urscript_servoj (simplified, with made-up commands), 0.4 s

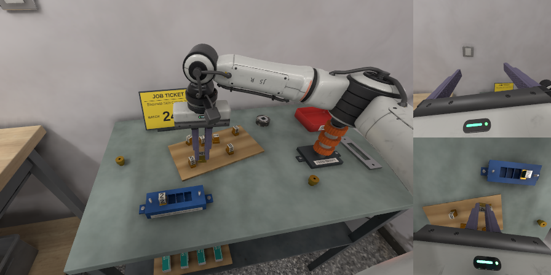R joints 87 32 -81 93 -93 97 -106, 490 -138 71, 2 1 -100, 23 97 1, 17. L joints 58 71 -6 133 68 -65 -129, 480 262 462, 94 -32 -7, -30 -93 22, 128. Torso joints 337. Base. Head -20 41. Camera 149 -29 453, 70 -26 -66, -34 -94 0
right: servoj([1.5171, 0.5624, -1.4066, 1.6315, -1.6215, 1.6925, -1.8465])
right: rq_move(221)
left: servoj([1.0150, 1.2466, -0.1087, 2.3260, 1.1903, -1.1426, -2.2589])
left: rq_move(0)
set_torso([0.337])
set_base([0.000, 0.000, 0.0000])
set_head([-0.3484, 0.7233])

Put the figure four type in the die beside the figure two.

right: servoj([1.5359, 0.5102, -1.3773, 1.7545, -1.6118, 1.7111, -1.1240])
right: rq_move(255)
left: servoj([1.0142, 1.2472, -0.1077, 2.3262, 1.1909, -1.1423, -2.2590])
set_base([0.000, 0.000, -0.0001])
set_head([-0.3468, 0.7233])
